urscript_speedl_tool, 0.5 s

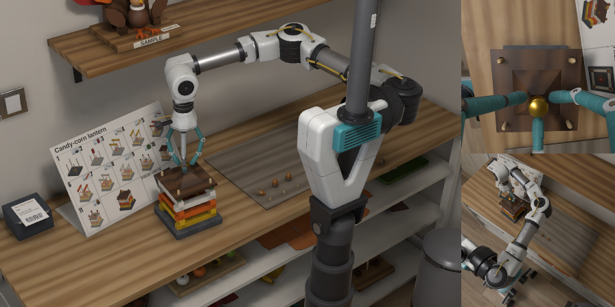R -143 1267 1775, -2 100 3, -1 -3 100, 33, tips 0 -23 199, 20 11 199, -19 11 200. Base. Camera 1482, 0 57 82, 100 0 0

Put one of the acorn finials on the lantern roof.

speedl(in_tool([-0.076, 0.068, -0.085, -0.10, 0.07, 0.33]), a=5)
rq_move(207)
set_thumb([0.000, 0.000, 0.000])
set_index([0.000, 0.000, 0.000])
set_middle([0.000, 0.000, 0.000])
set_base([0.000, 0.000, 0.000])
